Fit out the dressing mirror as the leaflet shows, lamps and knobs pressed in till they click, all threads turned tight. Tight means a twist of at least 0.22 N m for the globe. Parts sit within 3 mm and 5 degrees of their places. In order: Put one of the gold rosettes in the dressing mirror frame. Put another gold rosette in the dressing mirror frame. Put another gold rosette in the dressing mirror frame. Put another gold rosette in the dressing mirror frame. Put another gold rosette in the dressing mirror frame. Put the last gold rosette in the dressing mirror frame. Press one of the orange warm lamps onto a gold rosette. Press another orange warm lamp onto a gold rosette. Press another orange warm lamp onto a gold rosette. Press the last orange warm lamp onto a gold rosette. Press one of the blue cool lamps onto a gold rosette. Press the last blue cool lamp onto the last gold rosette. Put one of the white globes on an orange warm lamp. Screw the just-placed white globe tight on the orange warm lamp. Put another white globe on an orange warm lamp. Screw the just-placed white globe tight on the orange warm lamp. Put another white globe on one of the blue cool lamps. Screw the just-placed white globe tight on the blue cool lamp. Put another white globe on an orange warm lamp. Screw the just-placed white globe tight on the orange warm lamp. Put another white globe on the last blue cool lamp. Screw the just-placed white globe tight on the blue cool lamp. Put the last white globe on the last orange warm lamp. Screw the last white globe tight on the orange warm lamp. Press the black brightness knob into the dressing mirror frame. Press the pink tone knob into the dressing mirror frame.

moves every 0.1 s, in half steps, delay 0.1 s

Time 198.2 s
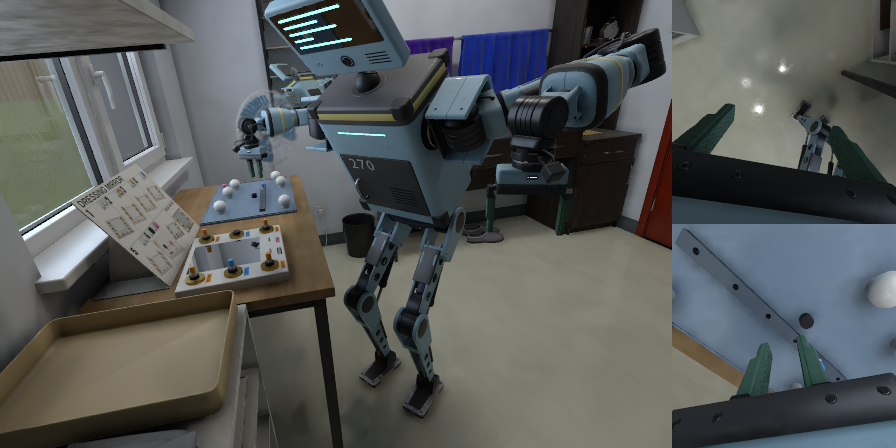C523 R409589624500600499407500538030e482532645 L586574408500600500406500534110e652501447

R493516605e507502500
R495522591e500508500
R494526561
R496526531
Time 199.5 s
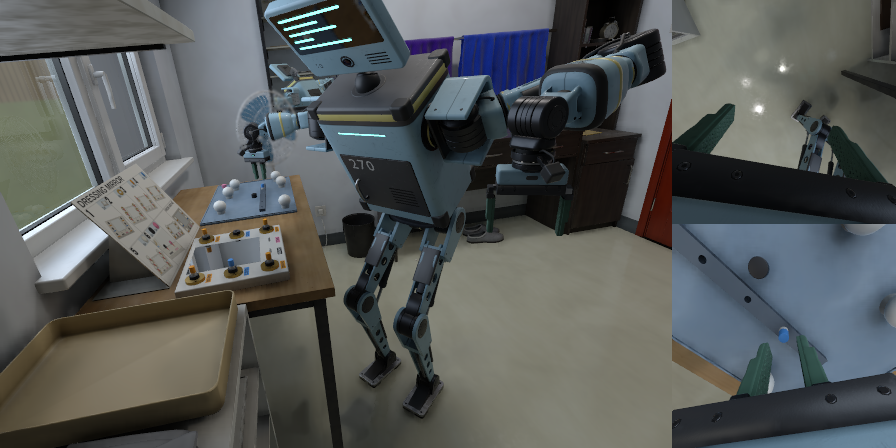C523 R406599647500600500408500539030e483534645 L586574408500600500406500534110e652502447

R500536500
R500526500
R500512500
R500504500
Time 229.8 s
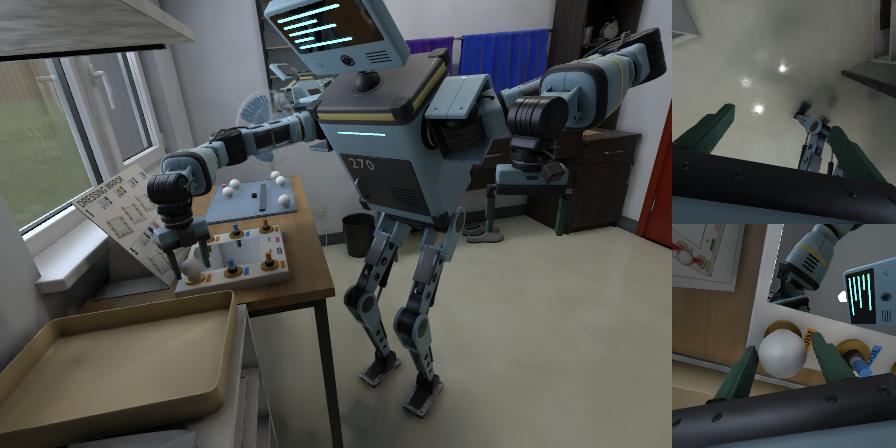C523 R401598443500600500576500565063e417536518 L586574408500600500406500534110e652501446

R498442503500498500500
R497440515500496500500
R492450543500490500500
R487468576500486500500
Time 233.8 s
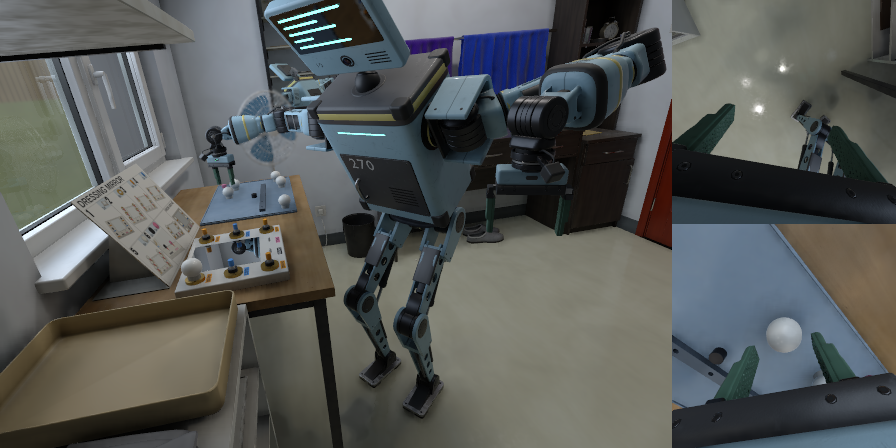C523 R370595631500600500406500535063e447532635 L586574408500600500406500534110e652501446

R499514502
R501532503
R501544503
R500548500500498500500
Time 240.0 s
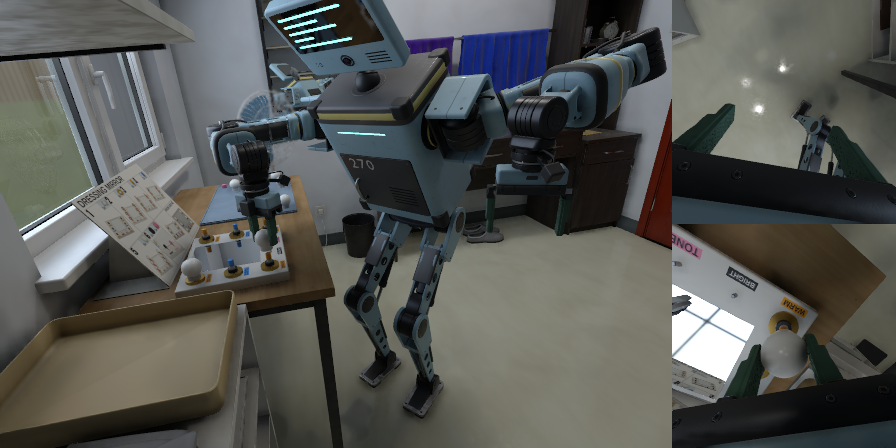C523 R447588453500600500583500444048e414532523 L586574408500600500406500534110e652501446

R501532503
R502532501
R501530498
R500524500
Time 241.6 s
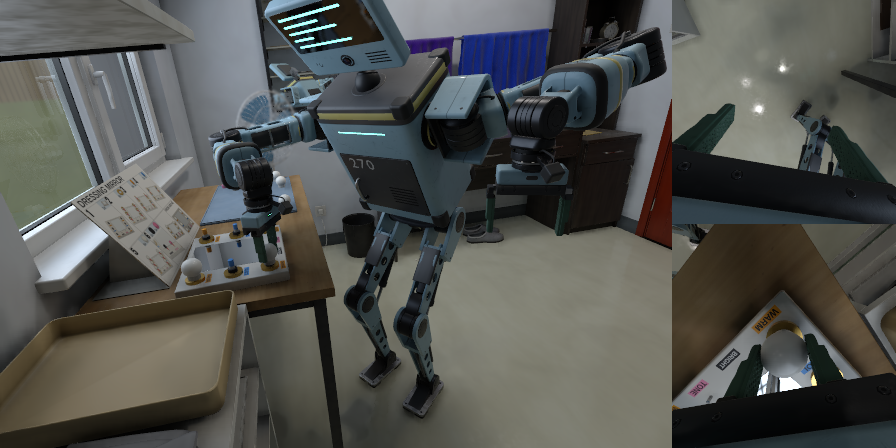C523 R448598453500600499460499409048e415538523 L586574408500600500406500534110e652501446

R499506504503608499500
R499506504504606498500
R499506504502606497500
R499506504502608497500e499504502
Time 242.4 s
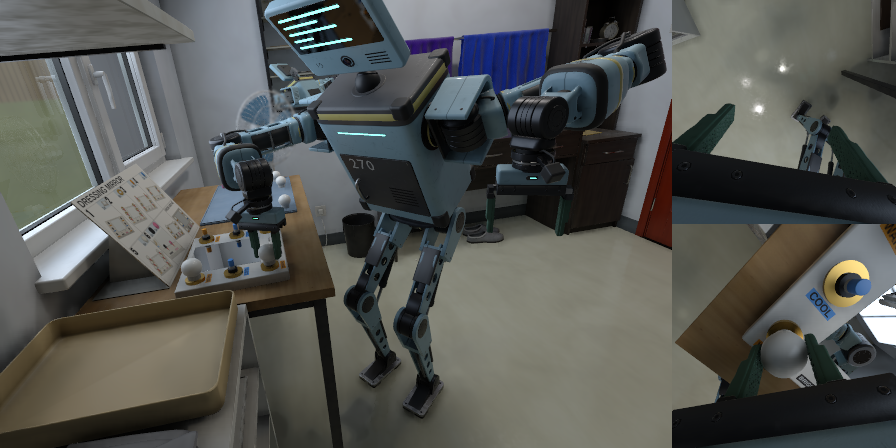C523 R447598453499600499409500541048e415541523 L586574408500600500406500534110e651501446

R502504504501608498500
R502504504501608498500e501506503
R502504504501608498500
R502504504501604498500
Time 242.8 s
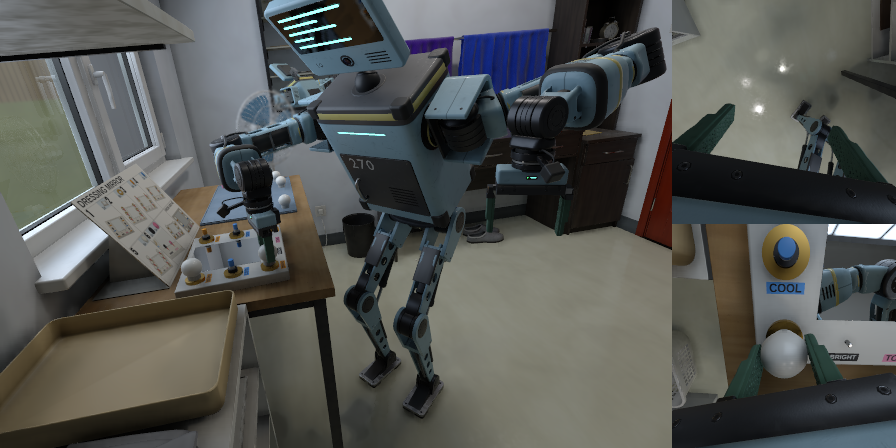C523 R447598453500600500464500593048e415542523 L586574408500600500406500534110e651501446

R502504504501586498500
R503504502501562498500
R503504502501534498500
R503504502501512498500
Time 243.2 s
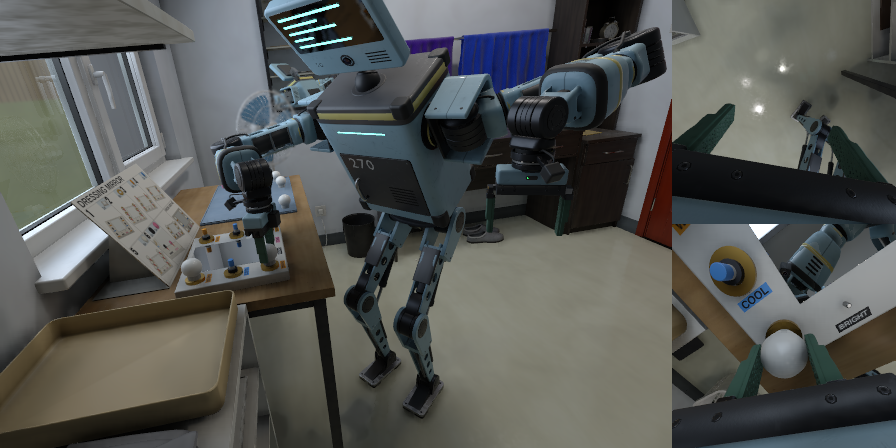C523 R447598453500600500519500598048e415544524 L586574408500600500406500534110e652501446

hold
hold
R500500500500500500500
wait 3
R502502501500478500510
R503504502500454500500
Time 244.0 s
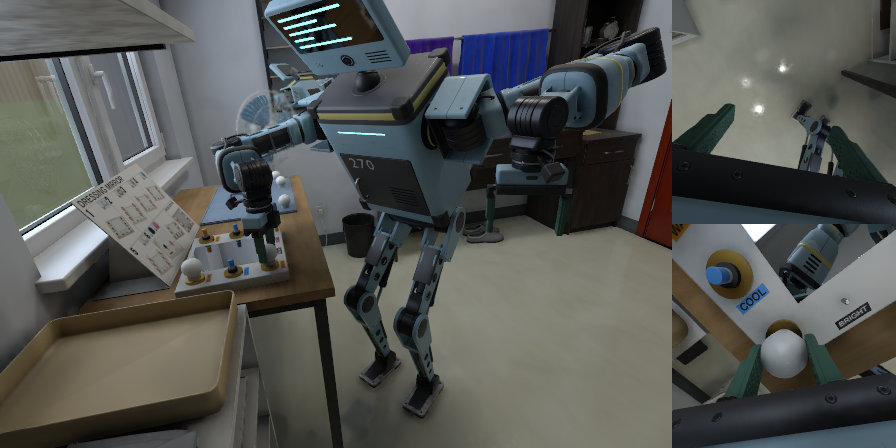C523 R447598453500600500520500598049e415544524 L586574408500600500406500534110e652501446

R502504501500426500500
R500500500500406500500
R500500500500396500500
R500500500500394500500
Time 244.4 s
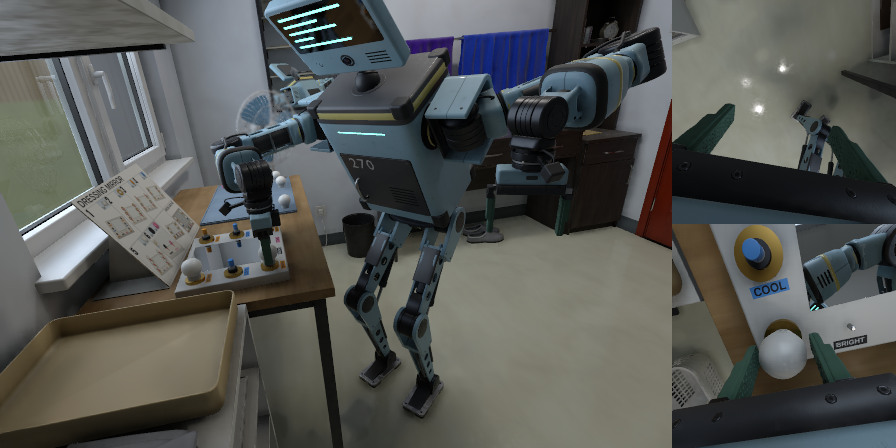C523 R447599454500600500471500596058e415544524 L586574408500600500406500534110e652501446

R500500500500394500500
R500500500499394502500
R500500500497394501500
R500500500498394499500
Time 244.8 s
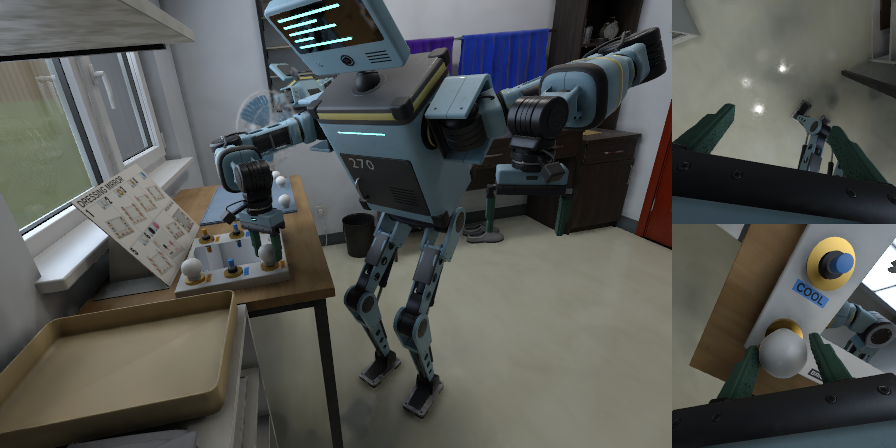C523 R448599454500600500408500538058e415542523 L586574408500600500406500534110e652501446

R500500500500394500500
R500500500499394502500
R500500500500394500500e498486499
R500500500500394500500
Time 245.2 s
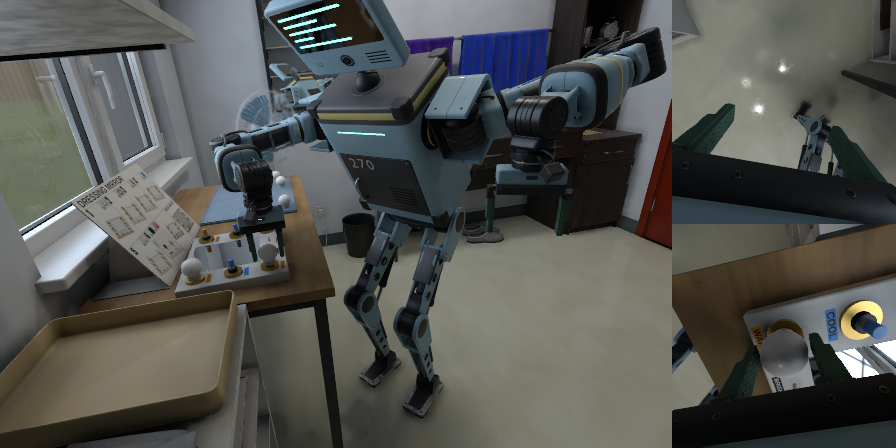C523 R448599454500600500404500471058e415541523 L586574408500600500406500534110e652501446

R500500500500394500500
R500500500500394500500
R500500500498394499500
R500500500498394499500
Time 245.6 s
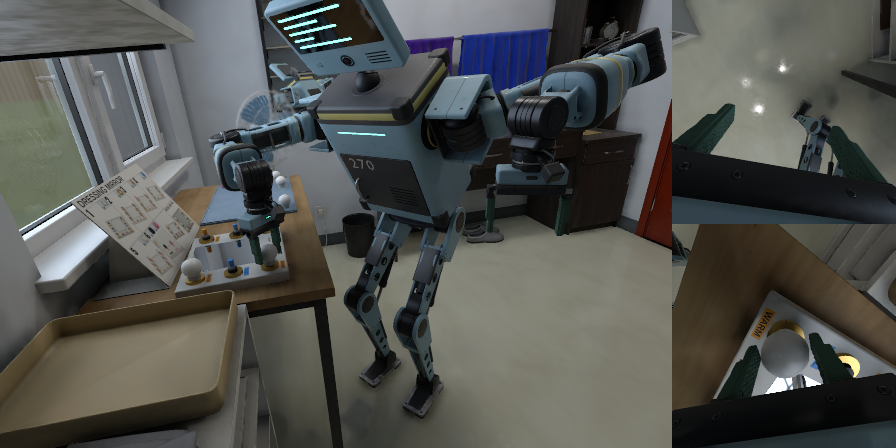C523 R447599454500600501453500412058e415539523 L586574408500600500406500534110e652501446

R500500500499394502500
R500500500499394502500
R500500500500394500500
R498500499500398500500
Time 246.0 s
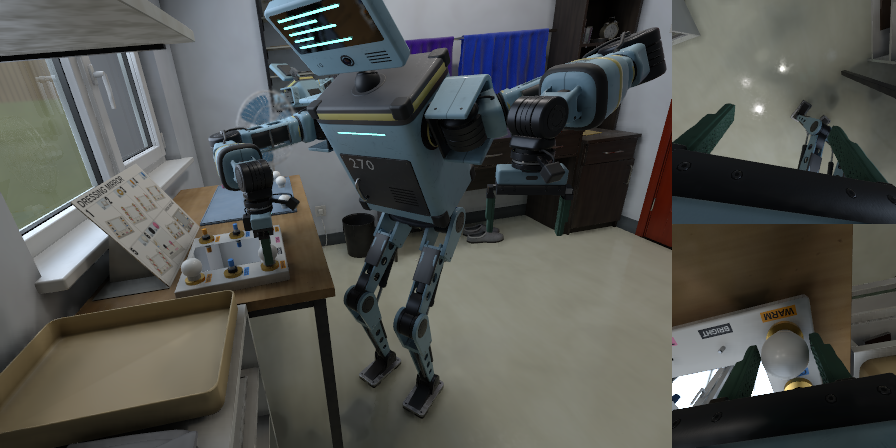C523 R448599454500600500530500405058e415538523 L586574408500600500406500534110e652501446

R500500500500418500500
R500500500500444500486
R500500500500488500500
R500500500500534500500e500494500
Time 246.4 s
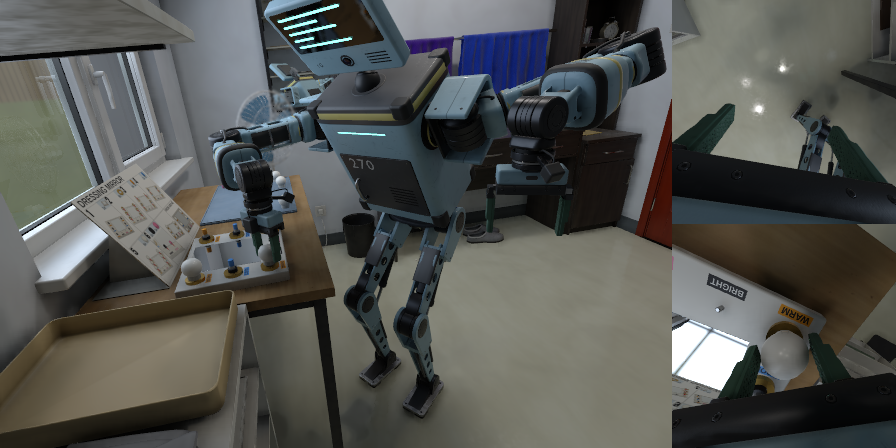C523 R447599454500600500579500439050e415538523 L586574408500600500406500534110e652501446

R500500500500572500500
R500500500500596500500
R499500502501606498500
R499500502501606498500
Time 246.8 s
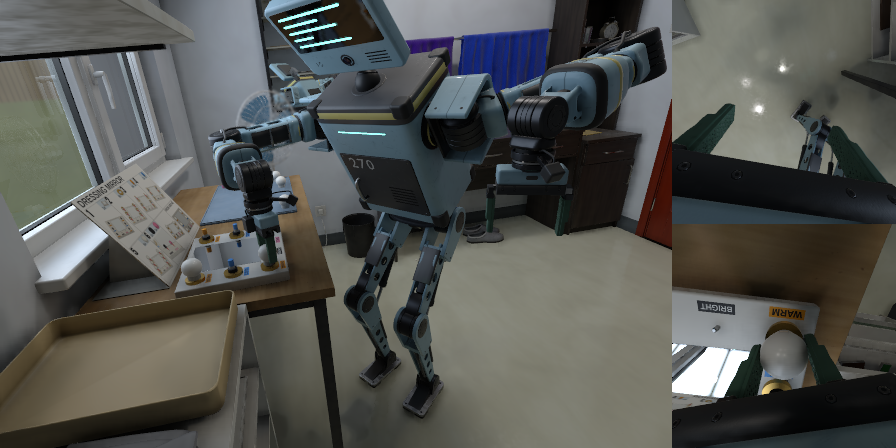C523 R448599453500600500545500410048e415538523 L586574408500600500406500534110e652501446

R499500502502606501500
R499500502502606501500e500500500
R499500502501606498500
R499500502501606498500
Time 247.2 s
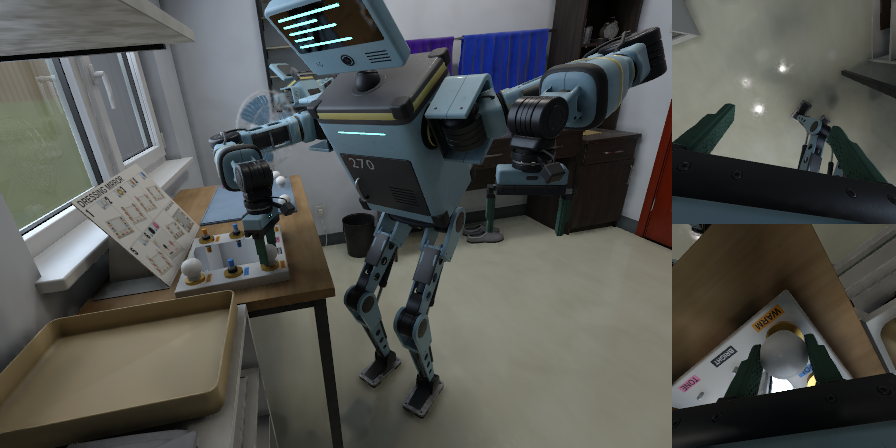C523 R448599453500600500468500405048e415539523 L586574408500600500406500534110e652501446

R499500502503606499500
R499500502503606499500e501502498
R501500503501606498500
R501500503501606498500
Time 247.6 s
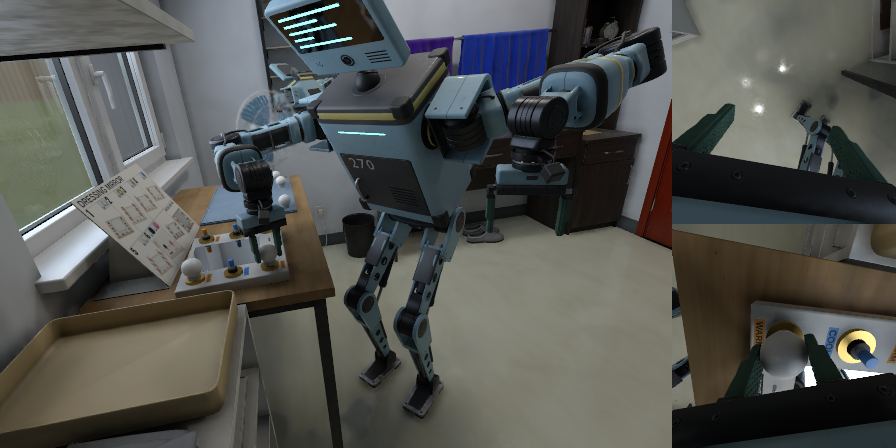C523 R447599453500600500410500456048e415540523 L586574408500600500406500534110e652501446

R501500503501606498500
R501500503501606498500
R501500503501606498500e499504502
R501500503501606498500
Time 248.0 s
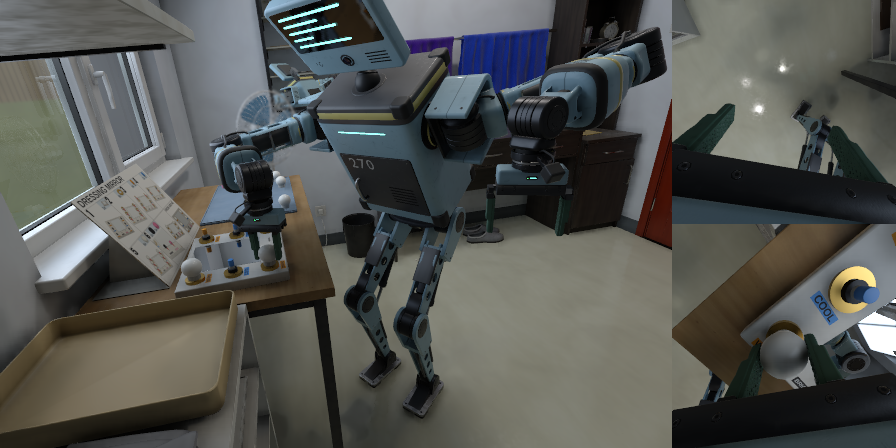C523 R447599453500600500405500532048e415542523 L586574408500600500406500534110e652501446

R501500503501606498500
R501500503501606498500
R501500503501606498500
R501500503501602498500e501504503
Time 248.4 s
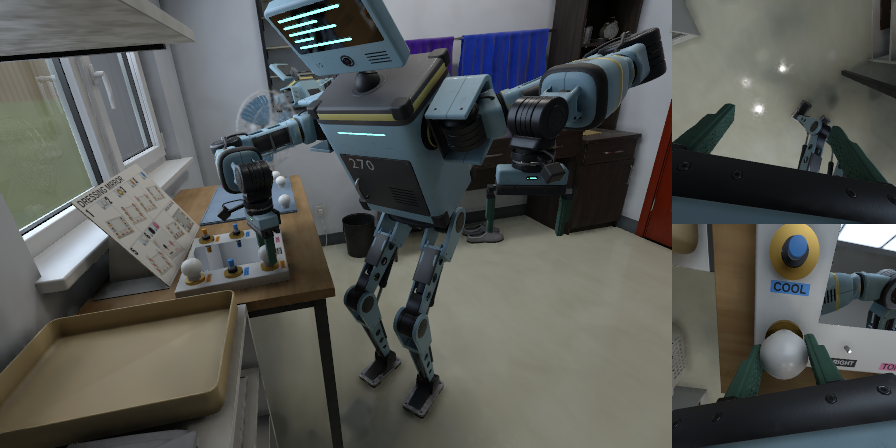C523 R447599453500600500456500590048e415544523 L586574408500600500406500534110e652501446

R501500503500584500500
R501500503500560500500
R501500503500532500500
R501500503500512500500
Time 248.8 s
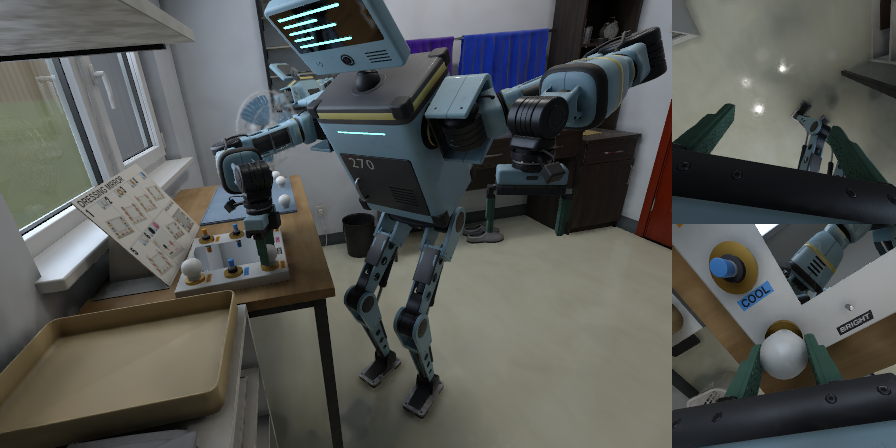C523 R447599453500600500516500599048e415545524 L586574408500600500406500534110e652501446

hold
hold
R500500500500500500500
hold
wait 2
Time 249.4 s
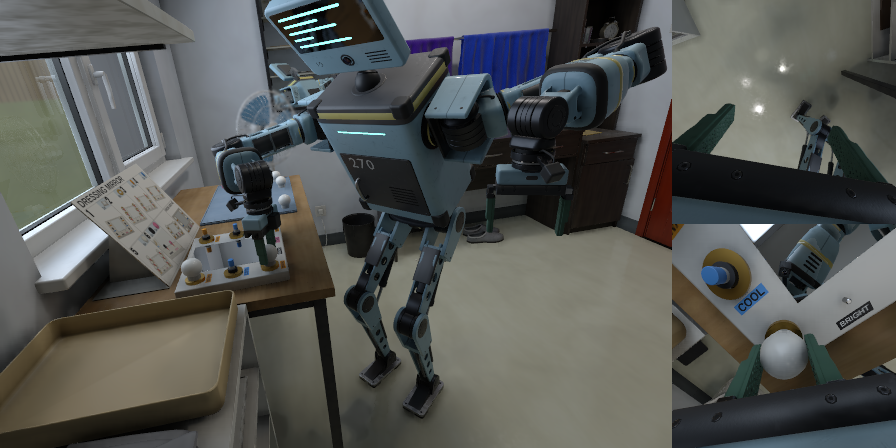C523 R447599453500600500522500597048e415545524 L586574408500600500406500534110e652501446

R501500503500476500510
R501500503500450500500
R501500503500424500500
R500498500500406500500
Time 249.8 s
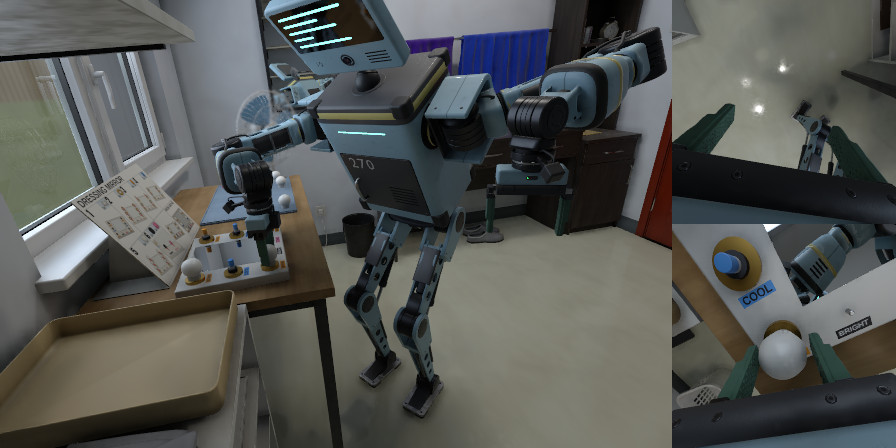C523 R447599454500600500489500599058e415545524 L586574408500600500406500534110e652501446

R499500497499398502500
R501500498499394502500
R500500500500392500500
R500500500500394500500
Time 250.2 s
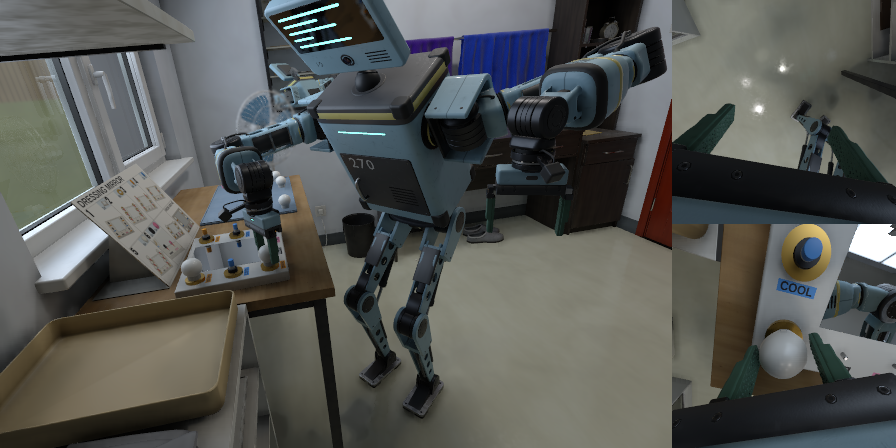C523 R447599454500600500430500571058e415543523 L586574408500600500406500534110e652501446

R500500500498394499500
R500500500498394499500
R500500500499394502500
R500500500499394502500
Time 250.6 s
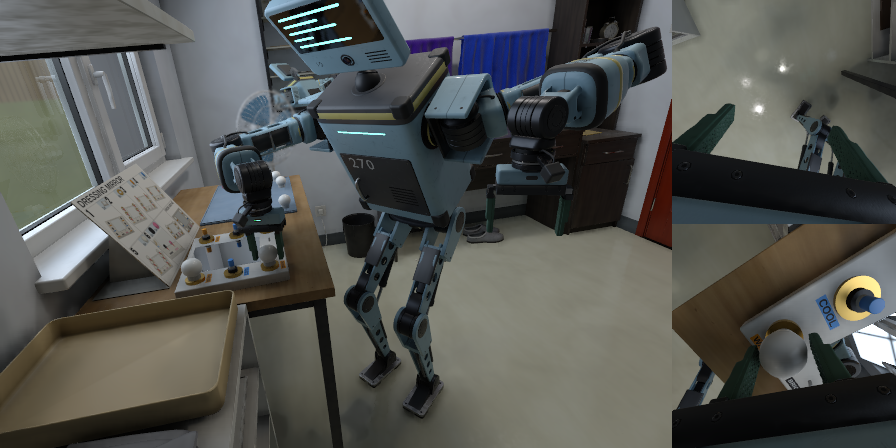C523 R447599454501600500400501500058e415542523 L586574408500600500406500534110e652501446

R500500500500392500500e498486499
R500500500500392500500
R500500500498394499500
R500500500498394499500
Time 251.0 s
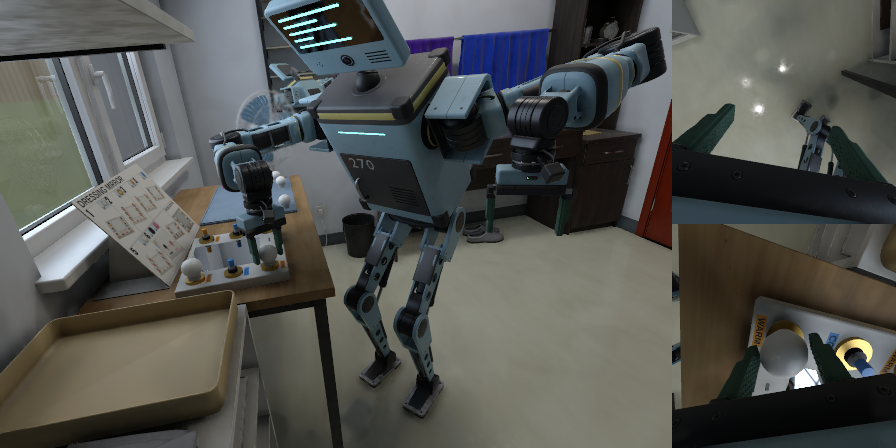C523 R447599453500600500430500429058e415540523 L586574408500600500406500534110e652501446

R500500500499394502500
R500500500499394502500
R500500500500396500500
R500500500500394500500
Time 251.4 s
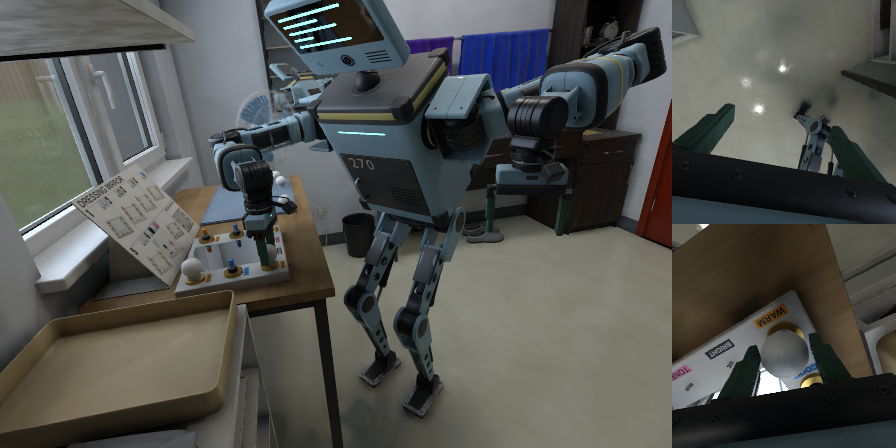C523 R447599454500600500501500400058e415539523 L586574408500600500406500534110e652501446

R500500500500394500500
R500500500500398500500
R500500500500416500500
R501500498498442499486
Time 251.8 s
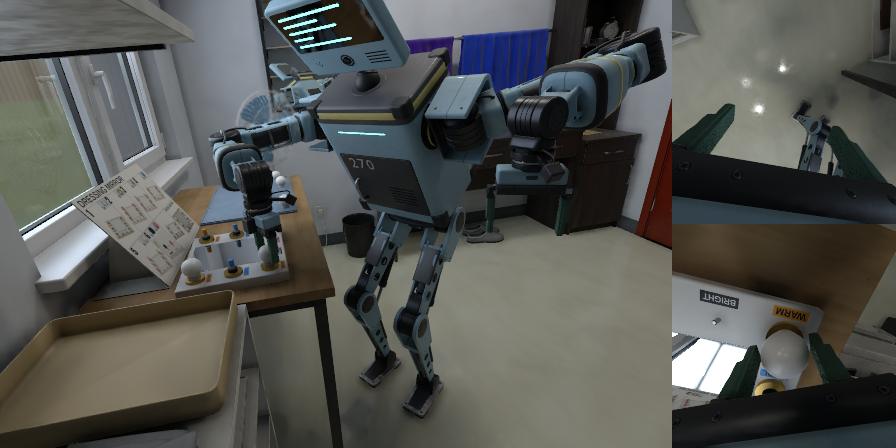C523 R447599454500600500569500428058e415538523 L586574408500600500406500534110e652501446

R501500498500490500500
R500500500500534500500e500494500
R500500500500572500500
R500500500500594500500
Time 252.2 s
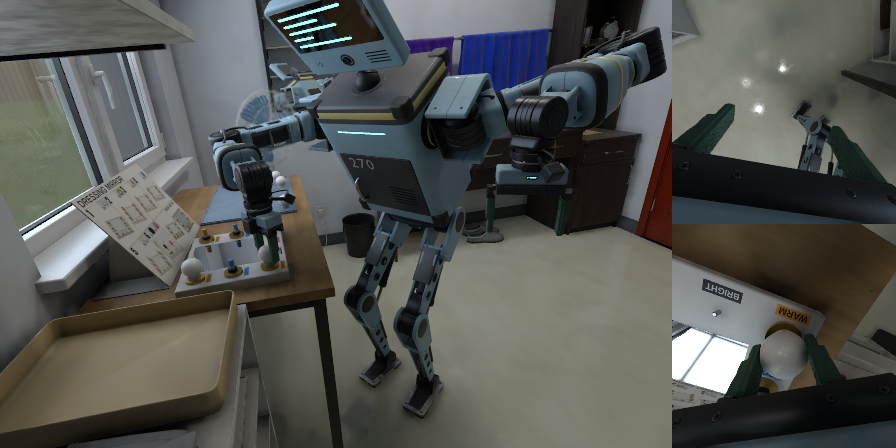C523 R447599453500600500567500426048e415538523 L586574408500600500406500534110e652501446

R500500500500604500500
R500500500503606499500
R500500500503606499500
R499500502503608499500e500500500
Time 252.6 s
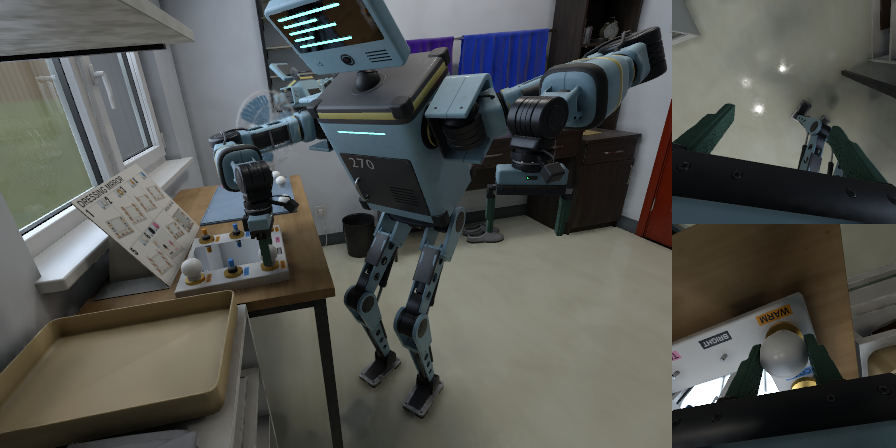C523 R447599453500600500498500400047e415539523 L586574408500600500406500534110e652501446

R499500502503606499500
R499500502503606499500
R499500502501606498500
R499500502501608498500
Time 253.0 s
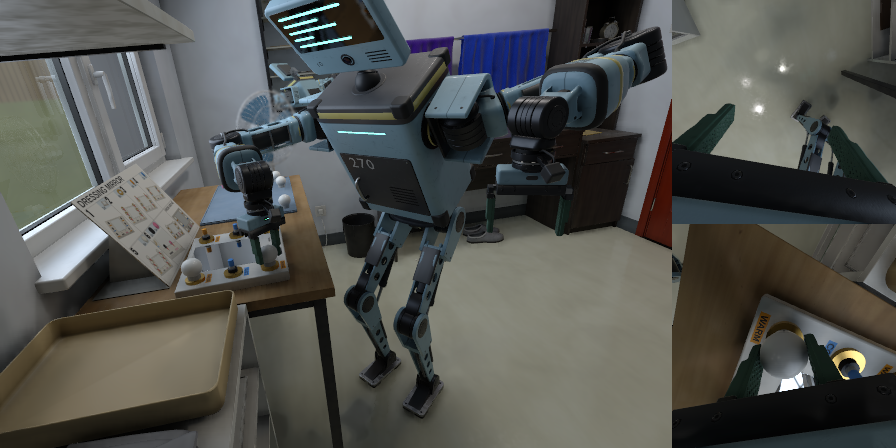C523 R447599453500600500427500431047e415540523 L586574408500600500406500534110e652501446

R499500502501606498500e501502498
R499500502501606498500
R499500502502606497500
R499500502502606497500
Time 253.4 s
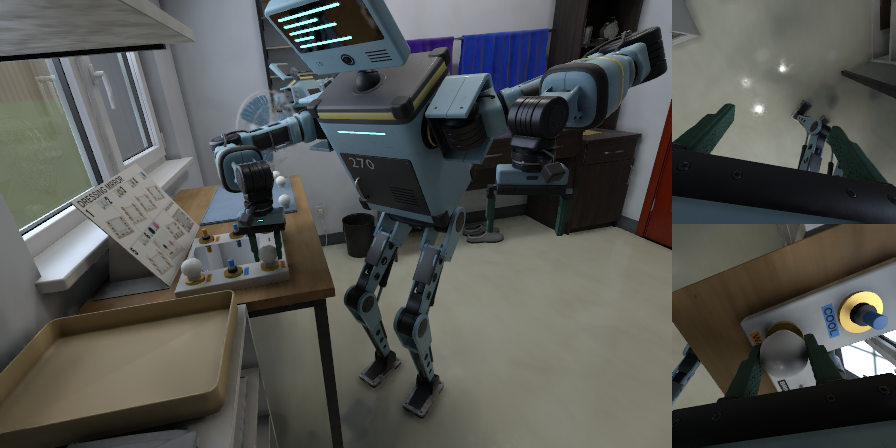C523 R447600453499600499400499503047e415541523 L586574408500600500406500534110e652501446

R499500502501608498500
R500500500501606498500e500504500
R500500500501606498500
R499500502501606498500
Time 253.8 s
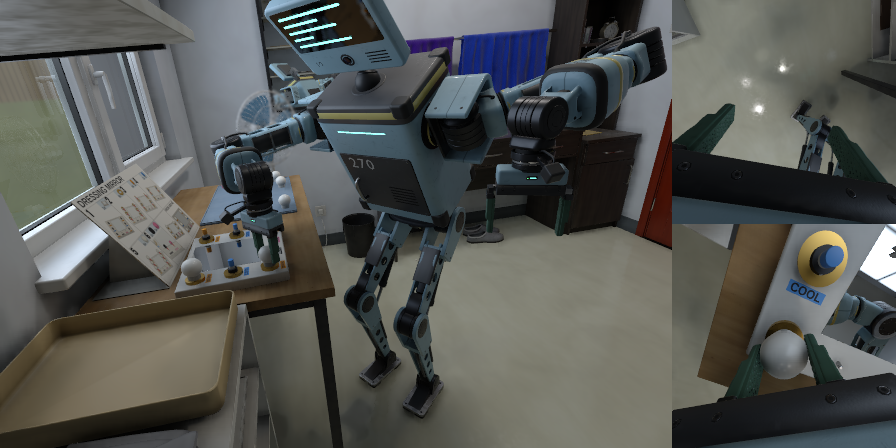C523 R447600453500600500432500573047e415543523 L586574408500600500406500534110e651501446

R499500502500606500500
R499500502500604500500
R500500500500584500500
R500500500501562498500e500500500
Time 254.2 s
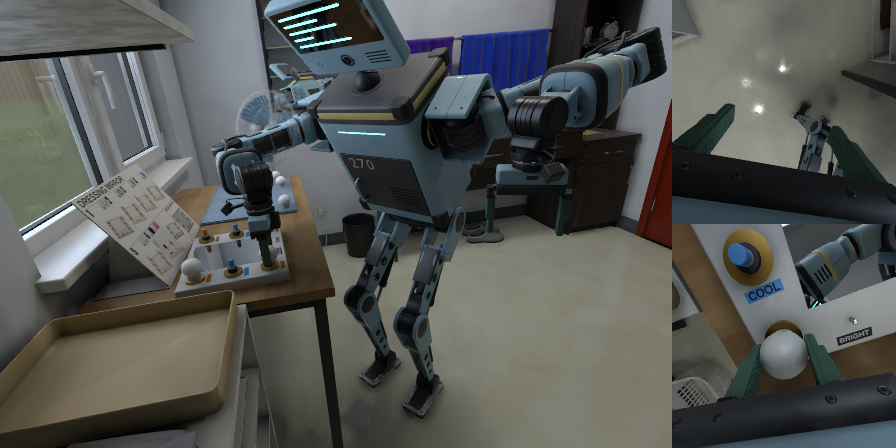C523 R447600453500600500500500600047e416545524 L586574408500600500406500534110e652501446

R500500500501534498500
R499500502500514500500
hold
hold
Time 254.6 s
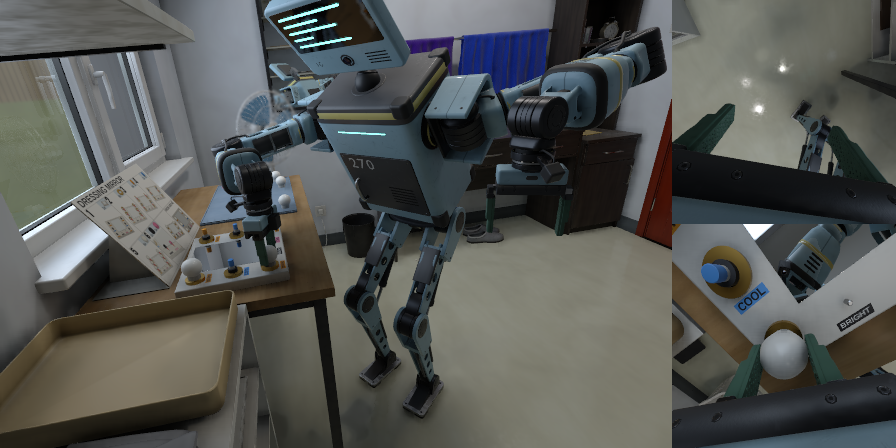C523 R447600453500600500520500598048e416545524 L586574408500600500406500534110e652501446

R500500500500504500515
hold
hold
hold
hold
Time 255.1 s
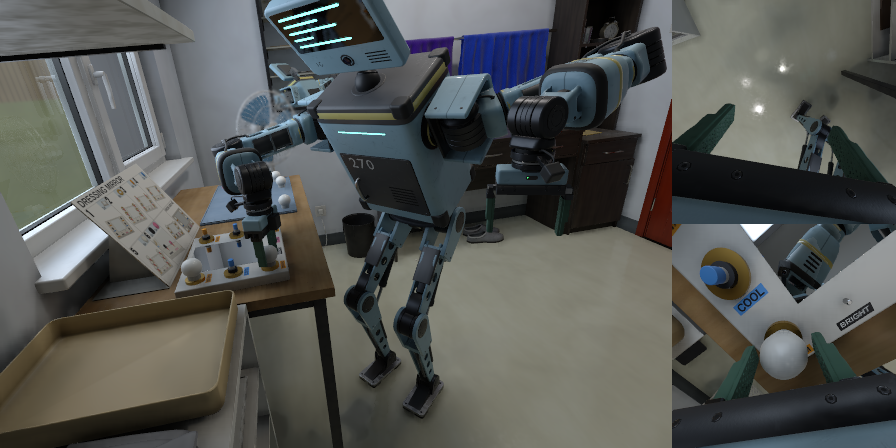C523 R447600453500600500522500598063e416545524 L586574408500600500406500534110e652501446

R500498500
R500494500
R500478500
R499458502
R497444505
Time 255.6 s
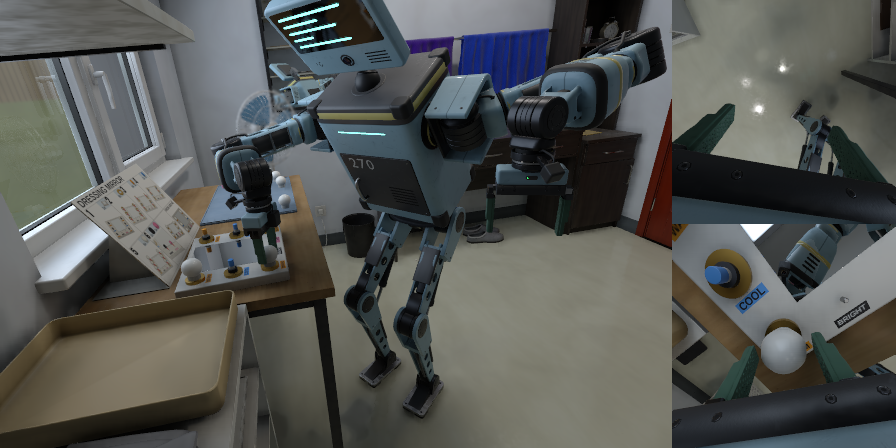C523 R447596453500600500522500598063e415544524 L586574408500600500406500534110e652501446

R494440513502498501500
R480452540
R467468569500498500500
R456484591500496500500
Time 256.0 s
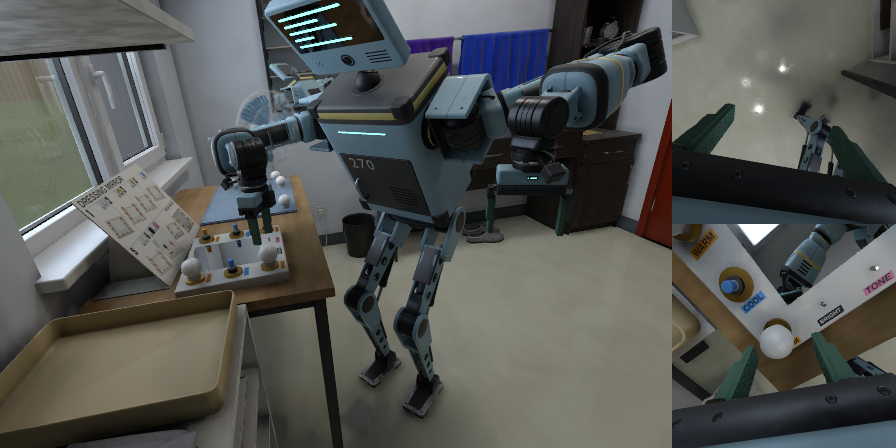C523 R445585459500600500521500598063e413539527 L586574408500600500406500534110e652501446

R455492600500496500500
R457500604500496500500
R458500607500494500500e483492620
R461500606503494499500e491490618
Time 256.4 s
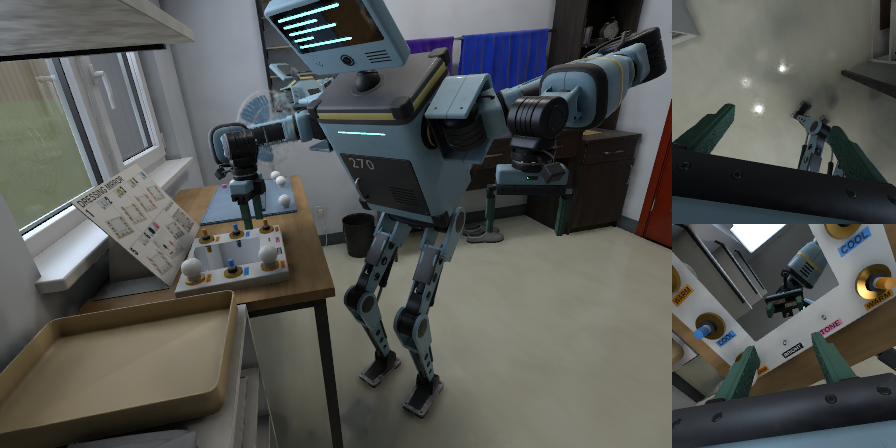C523 R435584481500600499518501598063e406538549 L586574408500600500406500534110e652501446

R462500605503494499500e502492613
R462500608502494501500e511488622
R464500609502494501500
R467500608502492501500
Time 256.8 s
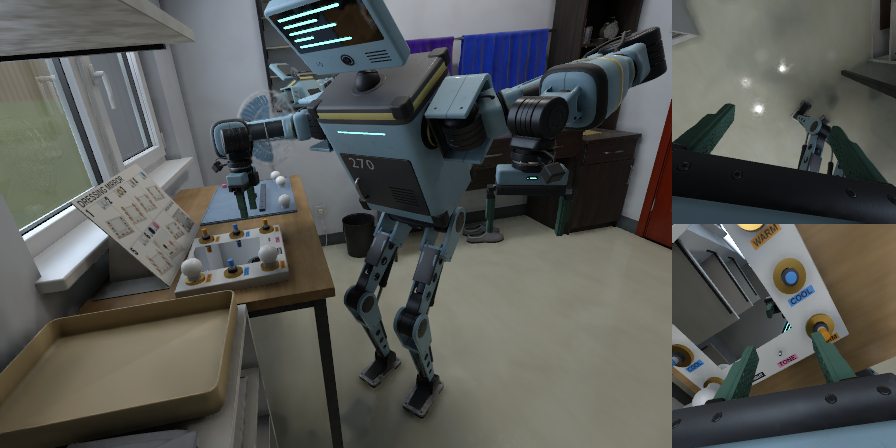C523 R427584504500600500513500599063e406536575 L586574408500600500406500534110e652501446

R469500608500492500500
R471498609501494498500
R471498609503494499500
R473500610502494501500
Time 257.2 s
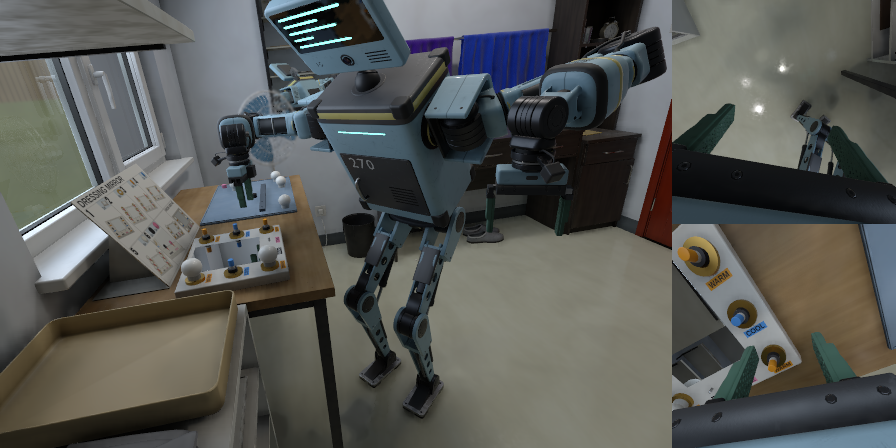C523 R420584527501600500508500600063e414533601 L586574408500600500406500534110e652501446

R474500611502494501500
R479498612502494501500
R480498613503494499500e593480584
R482498611503492499500
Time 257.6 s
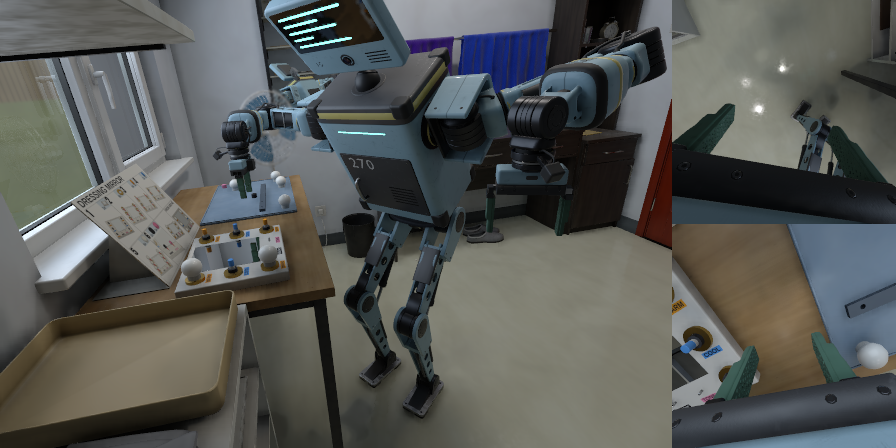C523 R414584554500600500503500600063e436526628 L586574408500600500406500534110e652501446

R482498611502492501500
R486500612502494501500
R489500614501494498500e594488543
R491498615501494498500e588492531
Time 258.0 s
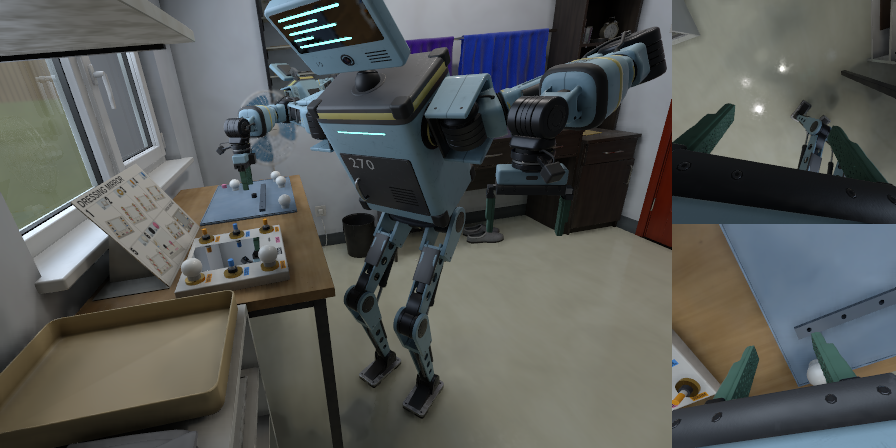C523 R411584575500600500499500600063e452523637 L586574408500600500406500534110e652501446

R489498614502494501500e582492525
R492498614502492501500e572494518
R496498611501492498500e567494515
R499500614501494498500e559496509
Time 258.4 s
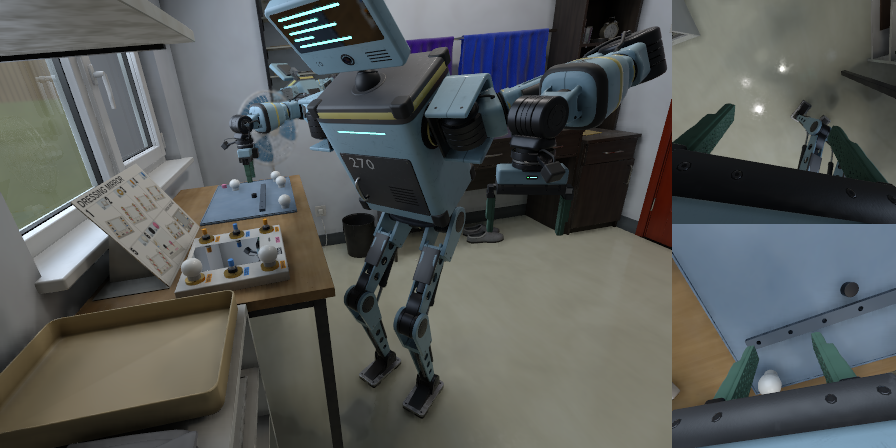C523 R409584600500600499493501600063e470522643 L586573408500600500406500534110e652501446

R500498612503494499500e551498506
R502496613503494499500e545500505
R502498613500492500500e539502503
R505498613500492500500e530502502
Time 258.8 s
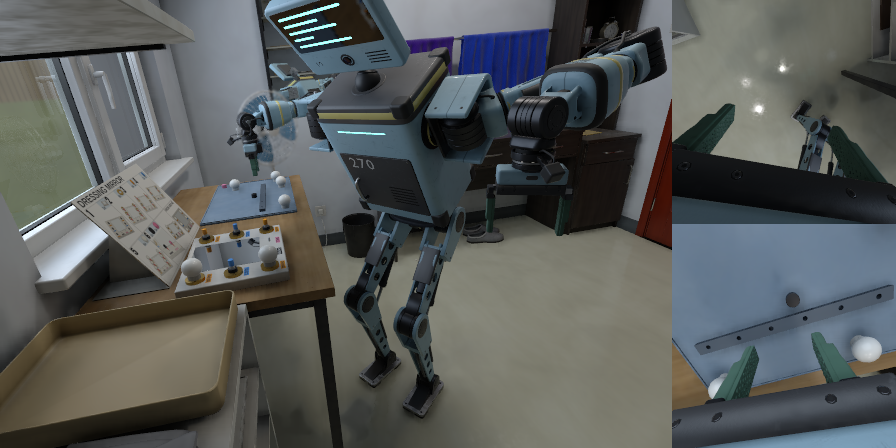C523 R409584624501600500489500599063e481521645 L586574408500600500406500534110e652501446

R508498612503494499500e522502500
R509498611503494499500e514504500
R512498613500494500500e512504501
R512498613500494500500e502504501
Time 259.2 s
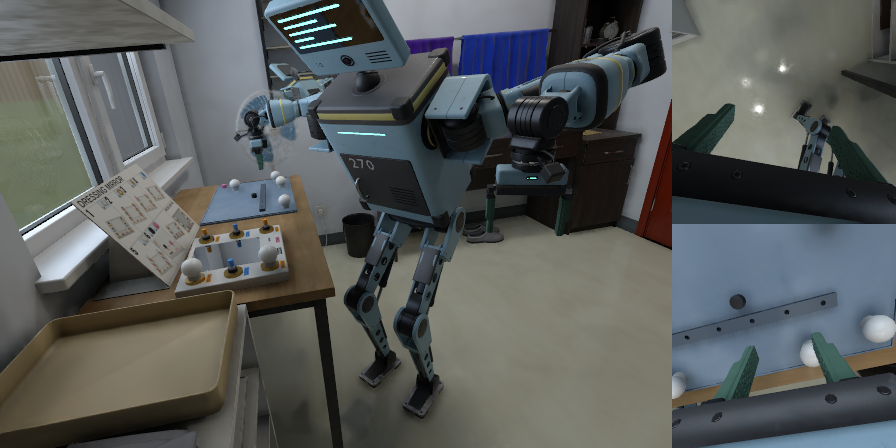C523 R411584651500600499483501599063e487522645 L586574408500600500406500534110e652501446

R513500611501494498500e496504499
R516502611503494499500e484510501
R517506609503494499500
R518524597
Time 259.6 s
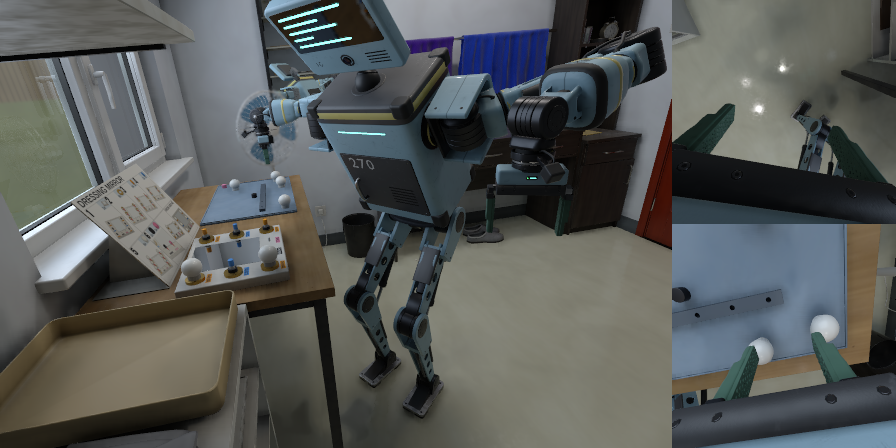C523 R413584673500600500480500598063e485523645 L586574408500600500406500534110e652501446

R515542581500496500500
R508550552
R501546523
R499528504
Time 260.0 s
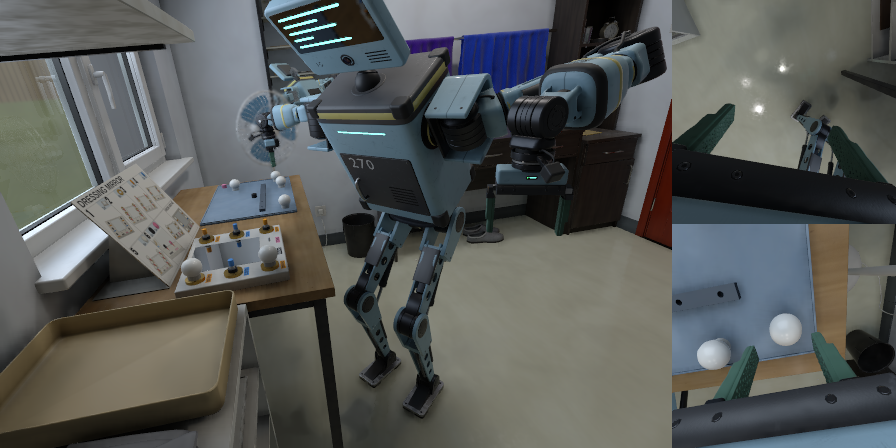C523 R416594687500600499478501597063e479529645 L586574408500600500406500534110e652501446

R500508500
hold
hold
R500516500e500512500
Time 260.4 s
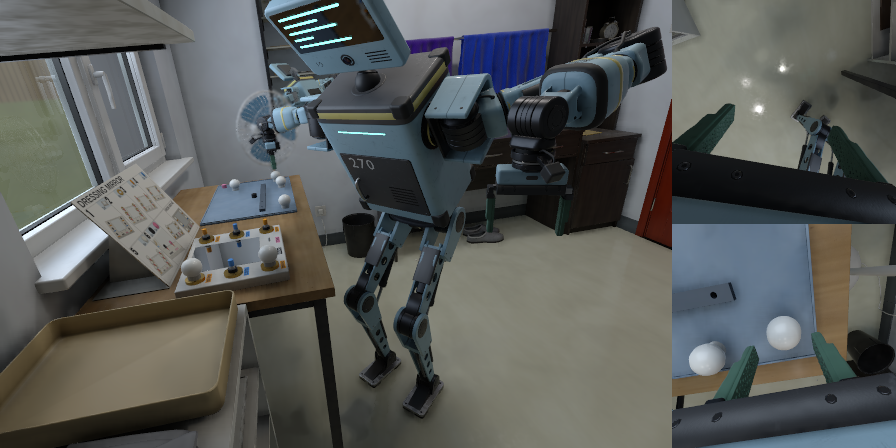C523 R416595687500600500478500597063e479529645 L586574408500600500406500534110e652501446

R500534500e497526501
R499550502
R499554502
R500544500
